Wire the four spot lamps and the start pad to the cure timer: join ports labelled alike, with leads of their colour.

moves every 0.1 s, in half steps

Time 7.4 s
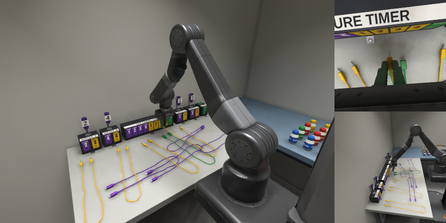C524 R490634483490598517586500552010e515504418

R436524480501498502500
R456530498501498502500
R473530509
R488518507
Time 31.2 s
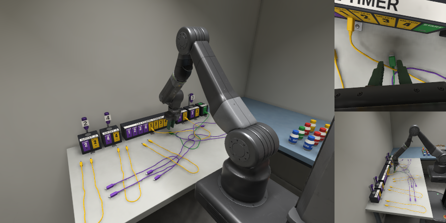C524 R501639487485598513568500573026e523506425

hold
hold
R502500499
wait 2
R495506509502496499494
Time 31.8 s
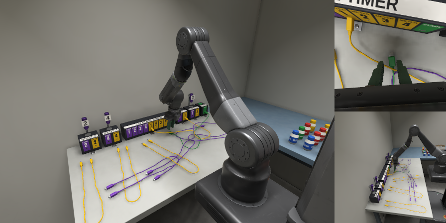C524 R501639487485598513568500573026e523506426

R488514518502494499500
R488522518500496500500
R491528510
R495526504
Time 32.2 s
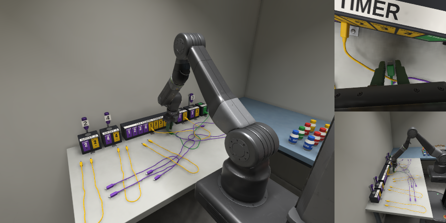C524 R499645491485598513566500575020e521511429

R500522500
R508516493
R516508485
R520502481
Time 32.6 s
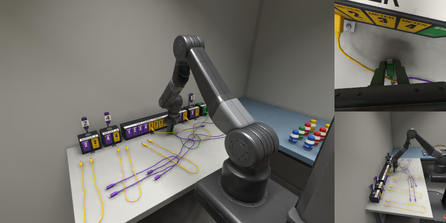C524 R501648489485598513566500575020e520513431

R520500481
R514500486
hold
hold
R502498499500500500479
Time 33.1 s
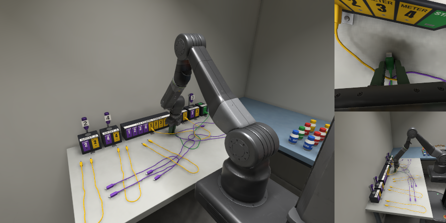C524 R503648487485598513566500575020e521512430

hold
hold
hold
hold
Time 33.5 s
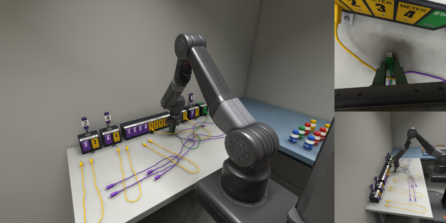C524 R503648487485598513566500575015e521512430

hold
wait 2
R503476503
R506450509500506500500
R514438518500520500500
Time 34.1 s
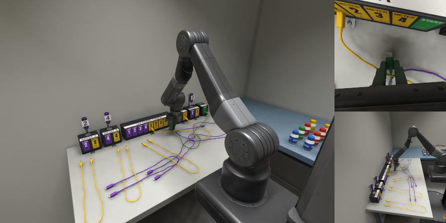C524 R504641489486598514569500572015e523509428

R523440530500532500500
R527470541500536500500
R526504548500530500500
R511526545500518500500
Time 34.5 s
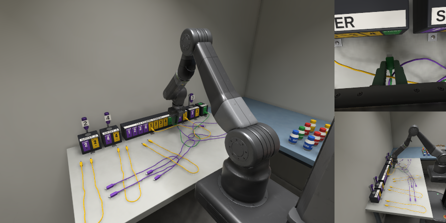C524 R509637498489598516584500554015e527507429

R498530533
R493518516
R497504503
hold
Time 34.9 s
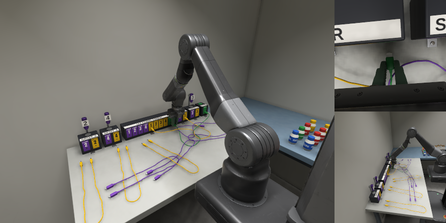C524 R508641502489598517585500553015e526512433

hold
R494498507
R488498518
R484498524
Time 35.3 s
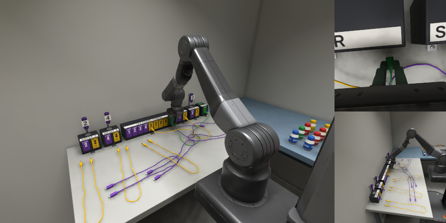C524 R506641504489598517585500553015e525513434

R484498524
R486498519
R489498515
R488498520
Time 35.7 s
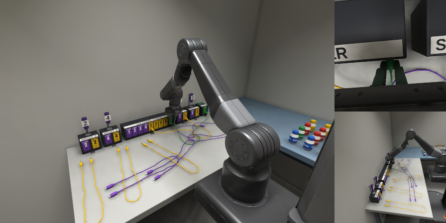C524 R504641507490598515585500553015e524516435

R487498522
R487500520
hold
hold
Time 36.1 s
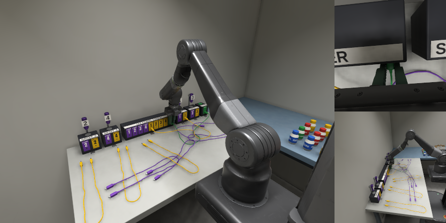C524 R504641508491599514585500553015e523517436

R497498503
R502498495
R504498494
R504498494503500501500
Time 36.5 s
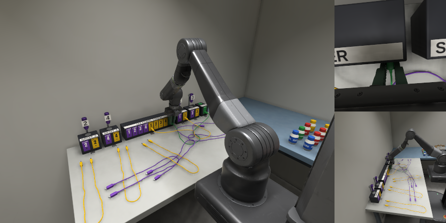C524 R504641508489598517585500553015e524516435

hold
hold
R501498497500500500500
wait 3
R501498497
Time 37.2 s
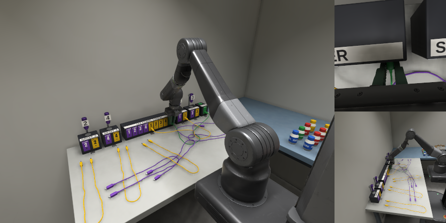C524 R504641508489598518585500553015e524516435

hold
hold
hold
R501498497500500500511
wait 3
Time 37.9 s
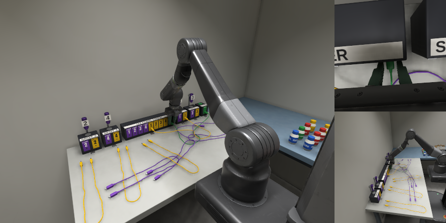C524 R504641508489598518585500553026e524516435

hold
R509488494
R520470486
R542464486498508501500
R566472493497522499500
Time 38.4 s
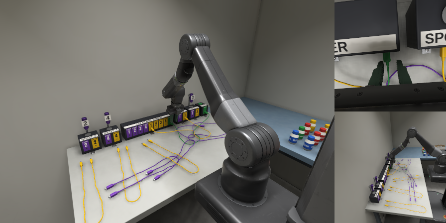C524 R509636506489598518586500551026e527511433

R581484502499534498500
R583492508500544500500
R582498510500550500500
R577502510500552500500
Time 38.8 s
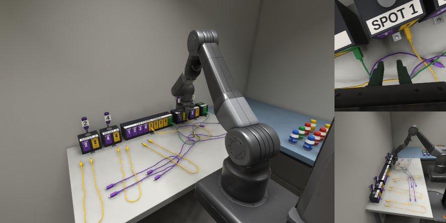C524 R527634508495598519598500521026e535508434

R574502507500554500500
R572500508500556500500
R570500509499556498500
R568500508499558498500
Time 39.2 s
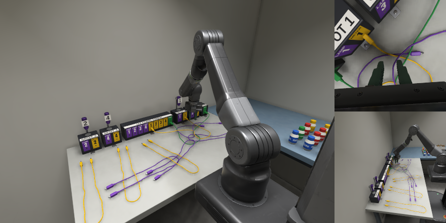C524 R543635510504598519598500479026e541509436

R568500508502558499500
R568500508502558499500
R568500508500558500500
R568498508500558500500
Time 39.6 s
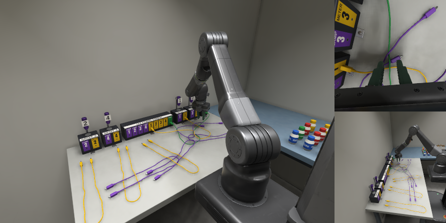C524 R556635512511598516582500443026e547511439

R568500508500556500500
R570502509499556498500
R573504510499556498500
R575506509502554499500
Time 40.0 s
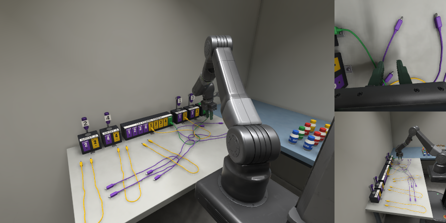C524 R574636515517598508545500411026e554514443

R576508508502550499500
R576508508500546500500
R567510506500536500500
R552508505500522500500
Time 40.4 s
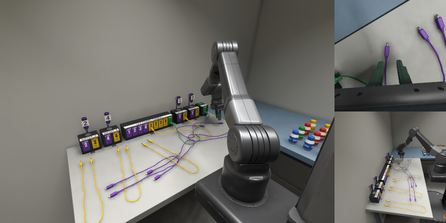C524 R590638517519598502512500401026e563520447

R529504503502512499500
R511500500
R501496497
hold
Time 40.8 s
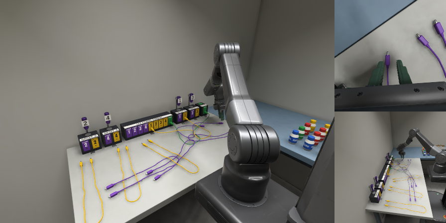C524 R594639517519598502507500400026e565521448

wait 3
R499498496
hold
hold
R497500499500502500500
R498512505500508500500
R498526512500514500500
